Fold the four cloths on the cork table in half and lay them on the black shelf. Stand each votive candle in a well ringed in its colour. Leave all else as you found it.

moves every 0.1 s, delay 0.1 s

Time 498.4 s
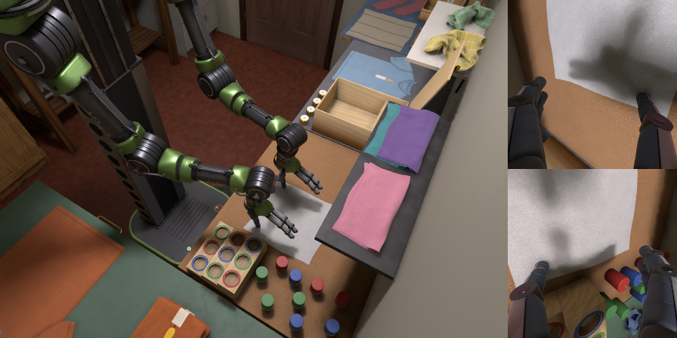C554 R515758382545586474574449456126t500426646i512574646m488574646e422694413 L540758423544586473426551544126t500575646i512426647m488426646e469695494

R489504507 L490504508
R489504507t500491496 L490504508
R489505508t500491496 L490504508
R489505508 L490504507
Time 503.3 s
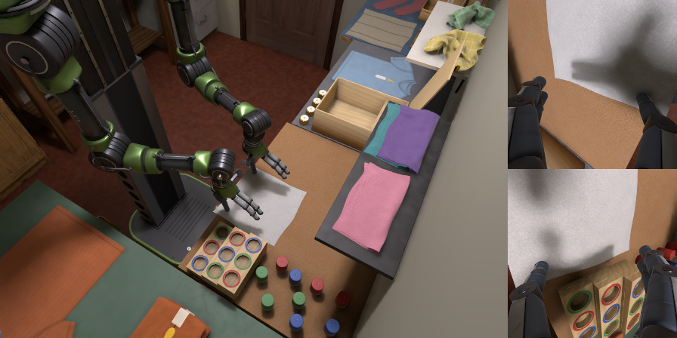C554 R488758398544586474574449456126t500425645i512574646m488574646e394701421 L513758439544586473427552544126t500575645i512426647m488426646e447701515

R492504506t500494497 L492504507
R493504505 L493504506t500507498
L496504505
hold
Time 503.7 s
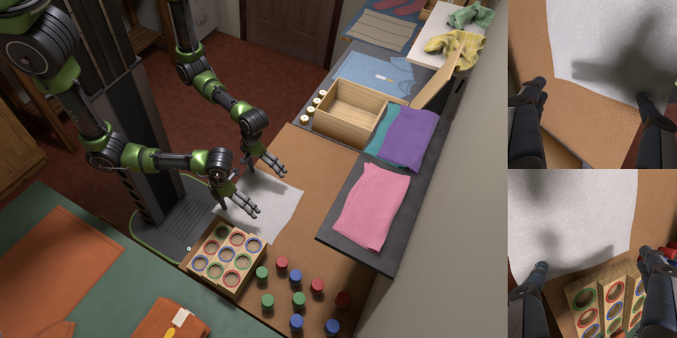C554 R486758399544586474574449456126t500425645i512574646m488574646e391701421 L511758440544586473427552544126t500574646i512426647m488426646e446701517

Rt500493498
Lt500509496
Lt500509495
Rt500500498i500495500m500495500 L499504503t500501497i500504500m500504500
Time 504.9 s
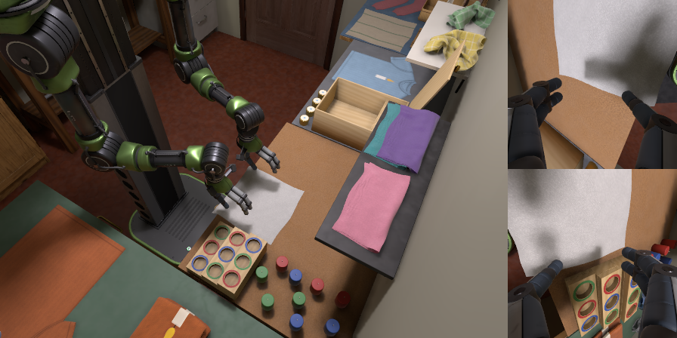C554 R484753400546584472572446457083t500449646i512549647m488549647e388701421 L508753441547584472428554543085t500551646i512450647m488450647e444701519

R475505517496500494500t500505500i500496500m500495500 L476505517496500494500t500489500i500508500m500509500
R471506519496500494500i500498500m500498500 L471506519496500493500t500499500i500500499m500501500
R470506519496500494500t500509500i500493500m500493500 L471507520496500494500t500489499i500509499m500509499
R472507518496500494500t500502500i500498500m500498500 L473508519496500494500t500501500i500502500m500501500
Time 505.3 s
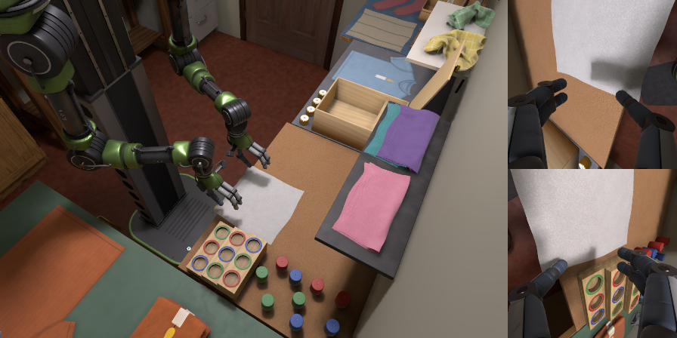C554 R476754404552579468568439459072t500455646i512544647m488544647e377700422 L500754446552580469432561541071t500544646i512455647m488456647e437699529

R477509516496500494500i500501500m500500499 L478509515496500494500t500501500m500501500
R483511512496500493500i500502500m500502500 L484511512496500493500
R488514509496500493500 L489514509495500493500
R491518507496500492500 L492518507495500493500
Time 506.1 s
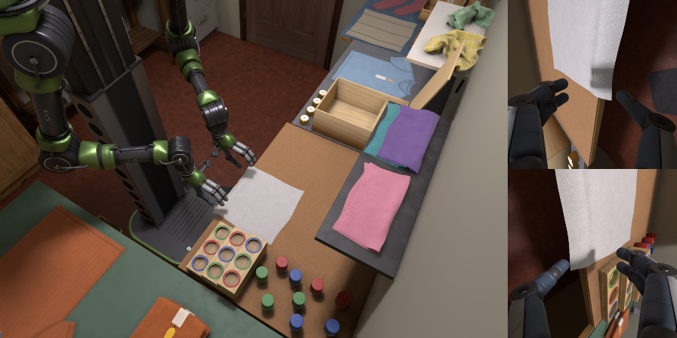C554 R466763411564566461557425466069t500456646i512542647m488543647e360696416 L490763452564566462443575534070t500544646i512457647m488457647e432694547

R499530503496499493500 L500530502495500493500
R500528501497500494500 L502528501496500495500
R501525501497500496500 L503525500497500496500
R502522501498500497500 L503522500498500497500
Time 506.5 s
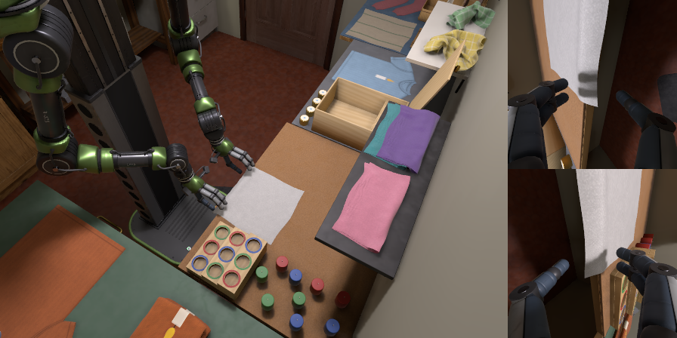C554 R465772411569559458550419470069t500456646i512542647m488543647e359695414 L489772453569559459449581530070t500544646i512457647m488457647e434694549

R502518501 L503519500
R502514501499500498500 L504515501499500499500
R502509501 L503510501
hold
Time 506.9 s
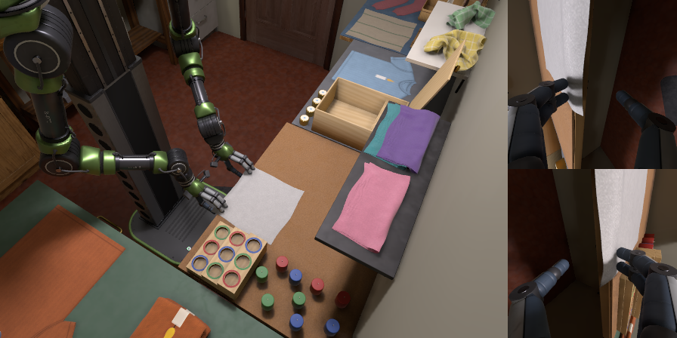C554 R466777411571556457548417471069t500456646i512543647m488543647e360696414 L490777452571556458451583529070t500544646i512457647m488457647e436695547

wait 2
Rm500498500 Lm500502500
hold
R502502500t500505500i500495500m500495500 L504502500t500495500i500505500m500505500
R503500500 L504500500
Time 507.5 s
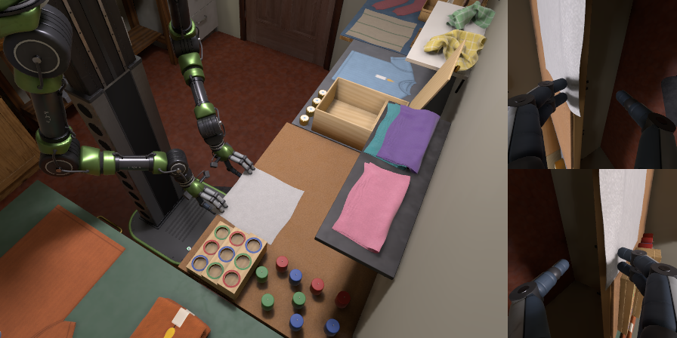C554 R465777411571555457547417472071t500456646i512544647m488545646e361696414 L490777452571556458452583528071t500544646i512456647m488455647e436695547

R504499500t500505500i500495500m500495500 L505499499t500495500
R504498500t500505500i500495500m500495500 L505498499t500495500i500505500m500505500
R504497500t500505500i500495500m500495500 L505497499t500495500i500505500m500505500
R504497500t500505500i500495500m500495500 L505497499t500495500i500505500m500505500
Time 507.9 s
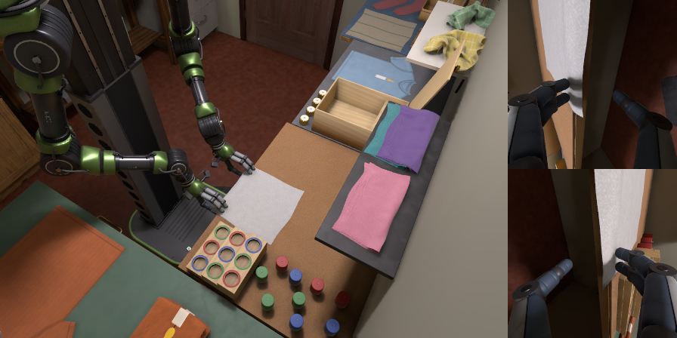C554 R466776410571555457547417472061t500462646i512540646m488541646e361696414 L490776452571556458452583529061t500538646i512460647m488460647e436695547

R504498500t500505500i500495500m500495500 L505497499t500495500i500505500m500505500
R504498500t500505500i500495500m500495500 L505498499t500495500i500505500m500505500
R503498500t500505500i500495500m500495500 L505498500t500495500i500505500m500505500
R503498500t500505500i500495500m500495500 L504498500t500495500i500505500m500505500
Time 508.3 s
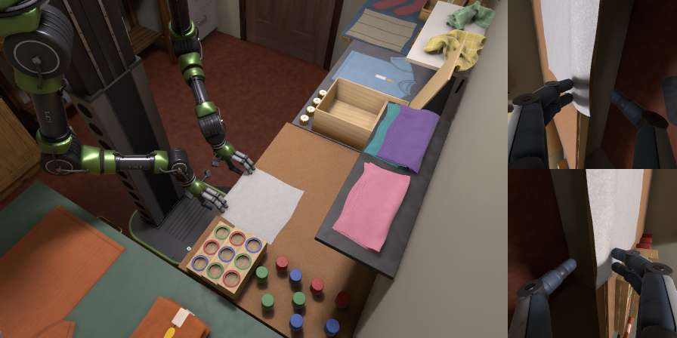C554 R467775410571556457548417471049t500468646i512535646m488535646e361696414 L491775451571556458452583529050t500532646i512465647m488465647e435695547

R503498499t500505500i500495500m500495500 L504498500t500495500i500505500m500505500
R503498499t500505500i500495500m500495500 L504498499t500495500i500505500m500505500
R504498500t500505500i500495500m500495500 L505498499t500494500i500505500m500505500
R504498500t500505500i500495500m500495500 L505498499t500494500i500505500m500505500
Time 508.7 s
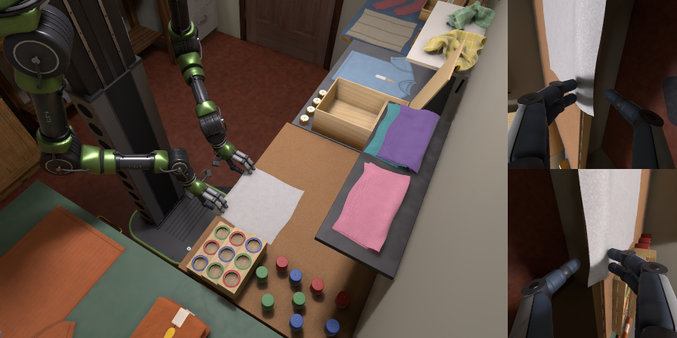C554 R467774409571556457548417471038t500474646i512529647m488530646e360696415 L492774451571556458452583529039t500526646i512471647m488470647e435695547

R503498501t500505500i500495500m500495500 L504498500t500494500i500505500m500505500
R502498501t500505500i500495500m500495500 L503498500t500494500i500505500m500505500
R500497502t500505500i500495500m500495500 L502498501t500494500i500505500m500505500
R500497502t500505500i500495500m500495500 L502498501t500494500i500505500m500505500
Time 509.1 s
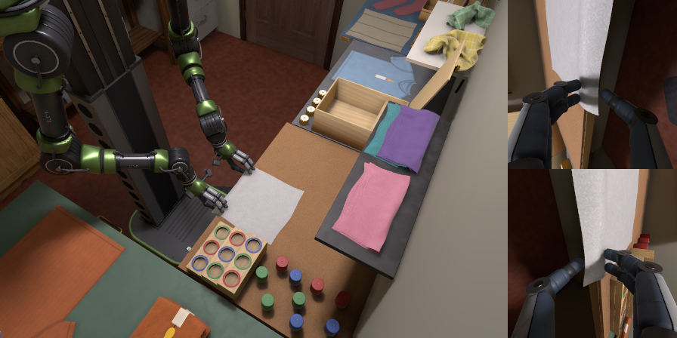C554 R468773409571556457548417471027t500480646i512524646m488524646e360696415 L492772451571556458451583529026t500519646i512476647m488476647e435695547

R500497502t500505500i500495500m500495500 L501498501t500494500i500505500m500505500
R500498502t500505500i500495500m500495500 L501498501t500494500i500505500m500505500
R500498502t500505500i500495500m500495500 L501498501t500494500i500505500m500505500
R500498502t500505500i500495500m500495500 L501498502t500494500i500505500m500505500
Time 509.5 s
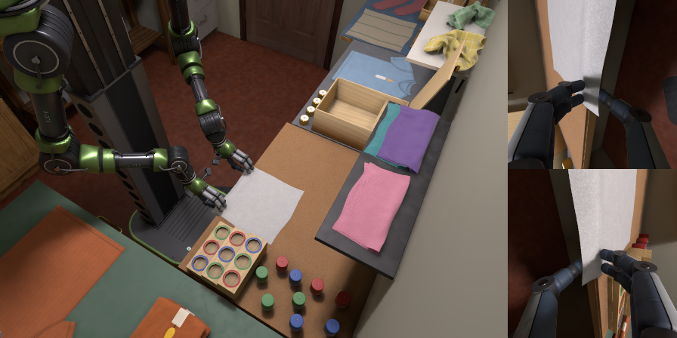C554 R468771409571556457548417471015t500486646i512518647m488519646e360695415 L492771451571556458452583529014t500512646i512482647m488482647e435694547

R500498502t500505500i500495500m500495500 L501498502t500494500i500505500m500505500
R500497502t500505500i500495500m500495500 L501498502t500494500i500506500m500505500
R500498502t500506500i500495500m500495500 L502498501t500494500i500506500m500505500
Rt500506500i500495500m500495500 Lt500495500i500506500m500505500
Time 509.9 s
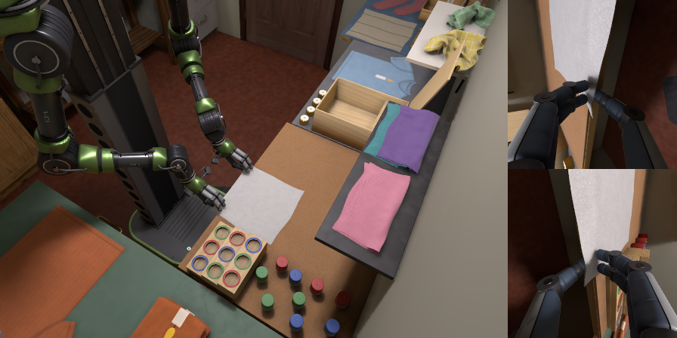C554 R467770410571556457548417471004t500491646i512513647m488513646e359695414 L491770451571556458451583529001t500506646i512488647m488487647e434694548

Rt500506500i500495500m500495500 Li500507499m500506499
Rt500505500i500495500m500495500 Li500508499m500507499
Ri500494500m500494500 Li500509498m500507499
Rt500503499i500493499m500493499 Li500504498m500507499
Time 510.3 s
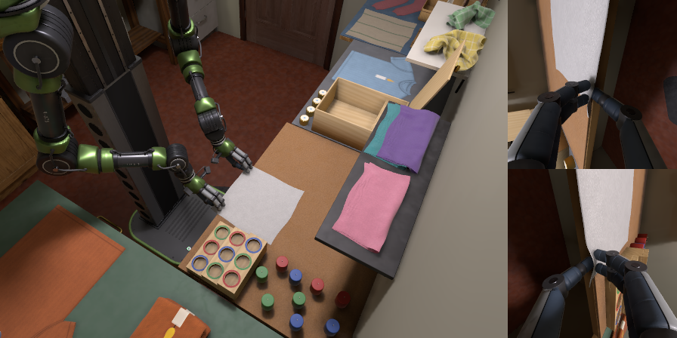C554 R467769410571556457548417471000t500495647i512510648m488510647e359695414 L491769451571556458452583529000t500505647i512489649m488489648e434694548

Ri500492499m500493499 Lm500508499
Rt500504498i500493498m500497498 Lt500494497i500506497m500504498
Rt500514493i500489495m500490495 Lt500485493i500513495m500510495
Rt500523487i500482491m500482492 Lt500477486i500521491m500517491
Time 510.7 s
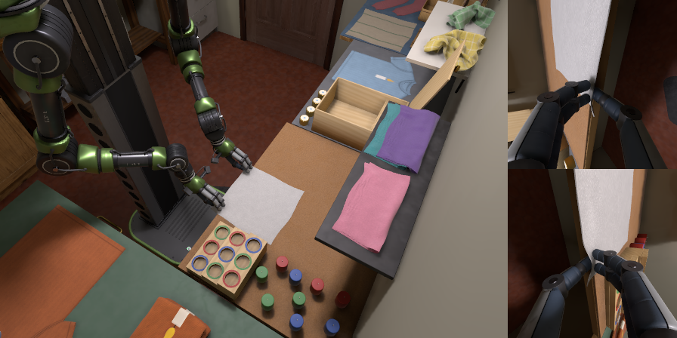C554 R467769410571555457548417471000t500494647i512508649m488509648e359695414 L491769451571556458452583529000t500506647i512489648m488491648e434694548

Rt500529481i500477487m500477488 Lt500471482i500525488m500523488
Rt500527483 Lt500472482
L502503502500500500500m500522489
R500501501m500477489 L502502502
R501497501 L503498502
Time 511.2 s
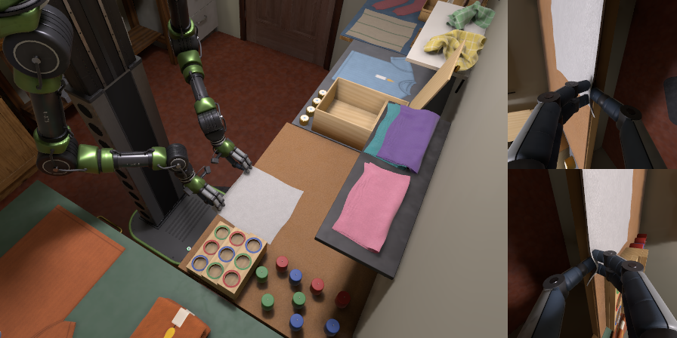C554 R467769410571555457547417471000t500497646i512507647m488509647e359695414 L491769451571556458452583528000t500504647i512489648m488492647e435694548

R502492501500500500500 L503492500500500499500
R504485501 L504485499
R505479500499500499500 L505480498499500498500i500525488
R507473499499500498500 L507474497499501498500
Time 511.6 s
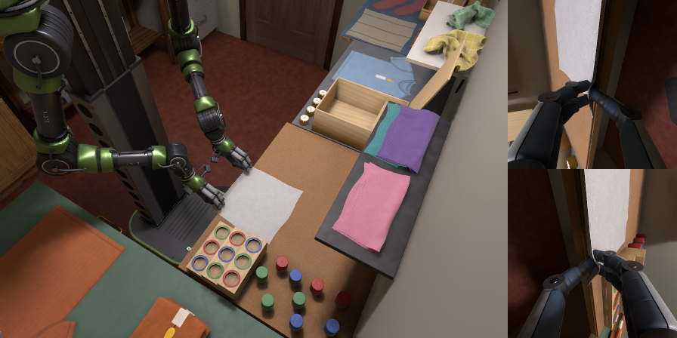C554 R468767410571555457547417471000t500497646i512506647m488508647e358695414 L491767451572555457453583528000t500504646i512490648m488492647e435694549

R509469497498500498500 L510470496498501497500
R513464494498500497500 L514465495
R517461491498500497500 L518462493498500497500t500474483
R522457488498500497500 L523458490498499497500
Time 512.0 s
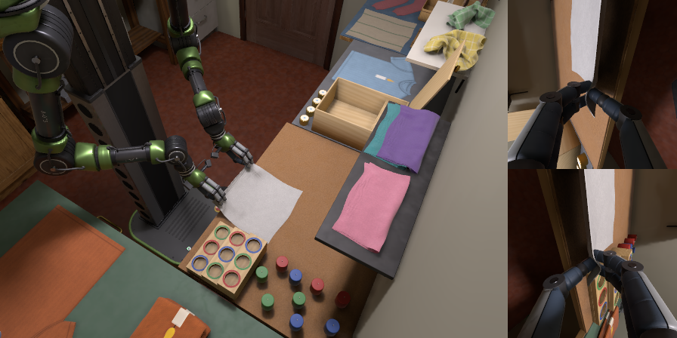C554 R470757409573553457546415473000t500498646i512506647m488508647e357695414 L493757449573552456455585527000t500503646i512492647m488492647e434693550

R526454486497500497500 L527456487498499496500
R529453484497500496500 L530454485498500496500
R530453483497500496500 L532453484498500496500
R530453483497500496500 L532453484498500496500
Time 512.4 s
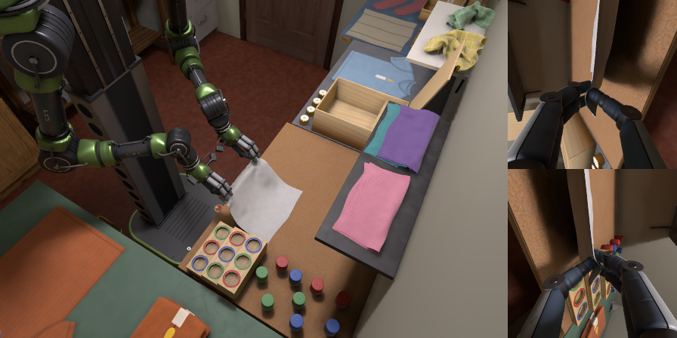C554 R477742405575550456543413475000t500498646i512506647m488507647e360696417 L500742445575549455458587525000t500503646i512492647m488493647e432694547

R530453483497500496500 L532453484497499495500
R530453483497500495500 L532454484497500495500
R531454483497500495500 L532454484497500495500
R531455482496501494500 L533455483497500495500
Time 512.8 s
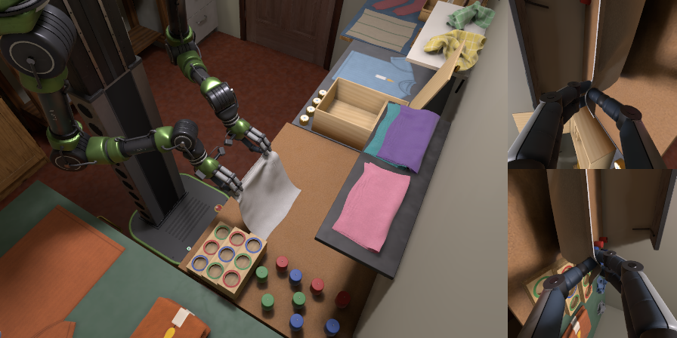C554 R486727399577545454538411477000t500498646i512506647m488507647e367698420 L510727439577544454463590523000t500503646i512493647m488493647e433697539

R532455482496501494500 L533456483497500495500
R532456482496501495500 L533456483497499494500
R532455482496500495500 L533456483497499494500
R531455482496500495500 L533455483497499494500
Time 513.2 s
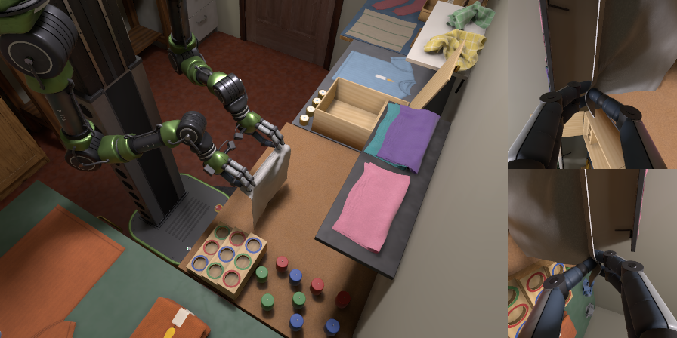C554 R496712393579538452533407480000t500498646i512506647m488507647e378700421 L520711433579538452468593520000t500503646i512493647m488493647e438699529

R531455482497500494500 L532455484496500494500
R530454483497500494500 L531454484496500494500
R529453484496500494500 L529453485496500494500
R527452484496500494500 L528452485496500494500
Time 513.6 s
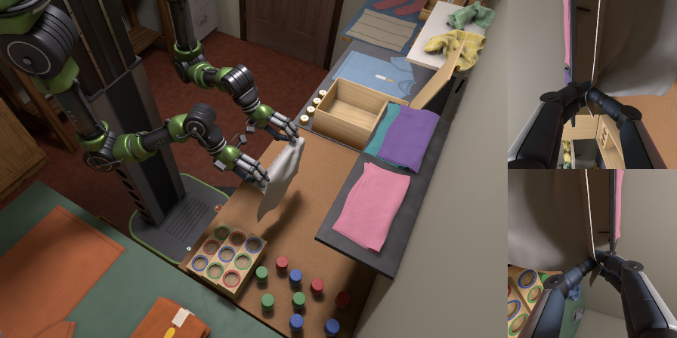C554 R506697388581532451527405484000t500498646i512506647m488507647e391701421 L529696427581531451474595516000t500503646i512493647m488493647e445701518

R526452484496500494500 L528452485497500494500
R526451484496500494500 L527451485496500494500m500520490
R525450484496500494500 L526451485496499494500
R525450484496500494500 L526451486496499494500
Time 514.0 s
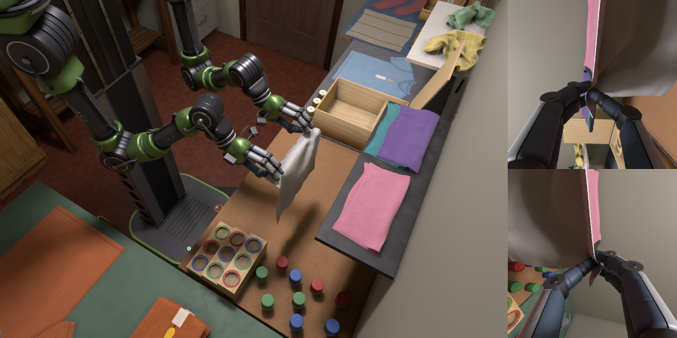C554 R514681382583524450521403488000t500498646i512506647m488507647e404700420 L538680422583523449480597512000t500503646i512493647m488493647e453700507

R524450484496501494500 L525451486496499493500
R524450484496501493500 L525450485496500493500
R524451484496500493500 L525450485496500494500
R525451483496500494500 L526451484497500494500
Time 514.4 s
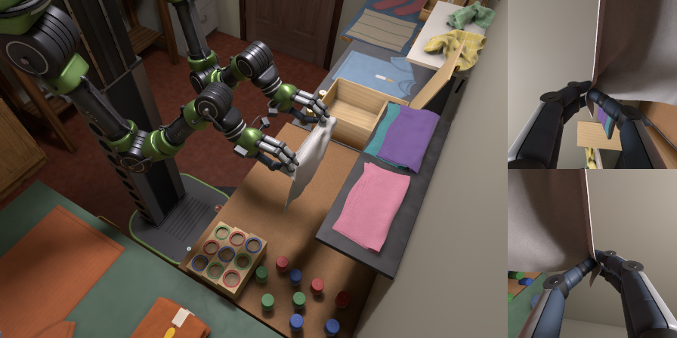C554 R522664377585516449514401492000t500497646i512506647m488507647e417696417 L546664417585515449487599508000t500503646i512493647m488493647e463697497

R525453483497500495500 L526453484497500495500
R524455483497500496500 L525455484
R523459484 L524459485498500497500
R521463485498500498500 L521463487
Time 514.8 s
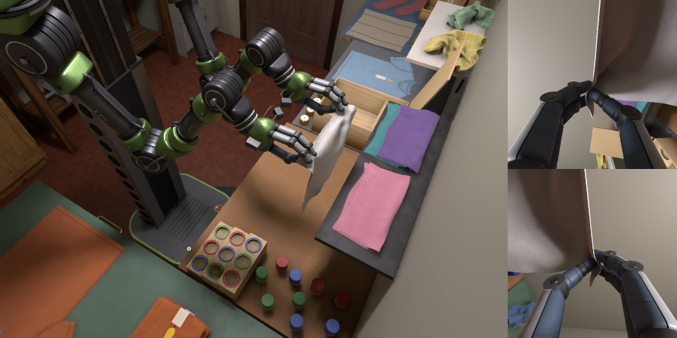C554 R530649371585510449508400495000t500497646i512506647m488507647e431691414 L554648411585509448492600505000t500503646i512493647m488493647e473692486

R518467487 L519468489499499498500
R515472489499500498500 L516472491499499498500
R513476491 L514477492
R511481493 L512481494
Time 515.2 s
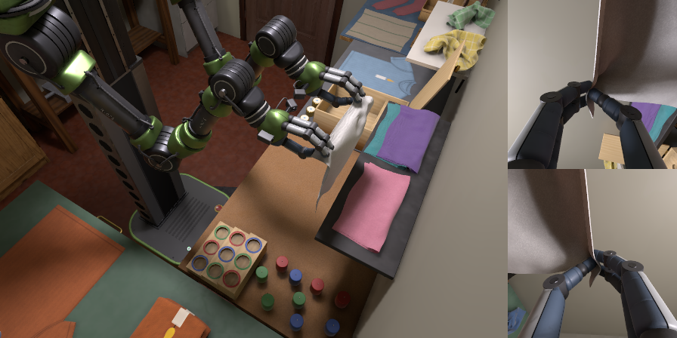C554 R536637366586507449507400497000t500497646i512506647m488507647e441684410 L560637406585507449494600504000t500503646i512493647m488493647e481685477

R508486495 L509486496499500499500
R505492497 L506492499
hold
hold
